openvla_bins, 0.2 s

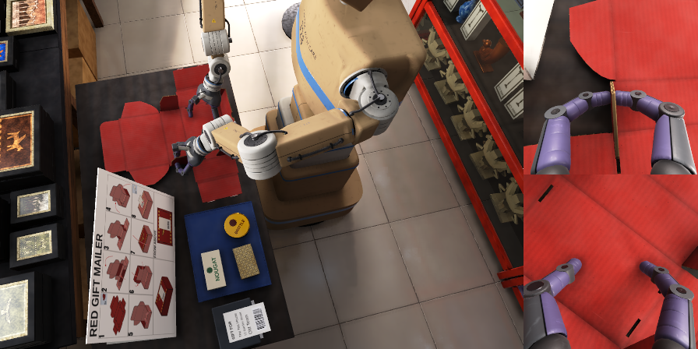R -213 -186 1346, -34 67 65, -77 -60 21, 76, tips 0 -47 146, 0 46 147. L -284 -35 1272, -67 33 67, -22 -94 25, 0, tips 0 9 130, 0 -6 131. Base. Camera 1191, 4 -39 -92

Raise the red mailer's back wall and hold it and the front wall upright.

128 128 128 128 128 128 150 128 129 129 128 128 128 134 124 122 126 124 129 0 128 128 128 128 128 128 128 128 128
